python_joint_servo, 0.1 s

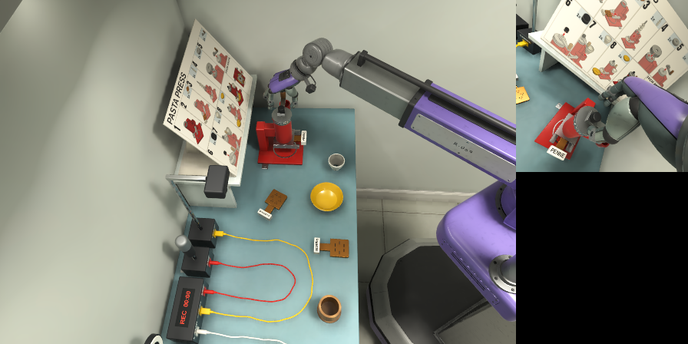R joints -22 95 168 22 -64 -37, 703 338 1051, 0 0 -100, 58 82 0, 54, tips 16 14 123, 24 86 123, 6 81 123, -9 31 76, -18 32 67. Torso joints 695. Base. Camera -31 706 1992, 50 -16 -85, -48 -87 -12
arm.servo_j([-0.375, 1.659, 0.168, 0.378, -1.124, -0.650])
arm.gripper.move(0.054)
arm.move_thumb(0.016, 0.014, 0.123)
arm.move_index(0.024, 0.086, 0.123)
arm.move_middle(0.006, 0.081, 0.123)
arm.move_ring(-0.009, 0.031, 0.076)
arm.move_little(-0.018, 0.032, 0.067)
torso.move(0.695)
base.move(0.000, 0.000, 0.000)

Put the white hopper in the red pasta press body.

arm.servo_j([-0.367, 1.665, 0.139, 0.427, -1.167, -0.689])
arm.gripper.move(0.068)
arm.move_thumb(0.015, 0.006, 0.122)
arm.move_index(0.023, 0.089, 0.122)
arm.move_middle(0.007, 0.090, 0.123)
arm.move_ring(-0.009, 0.032, 0.078)
arm.move_little(-0.018, 0.032, 0.069)
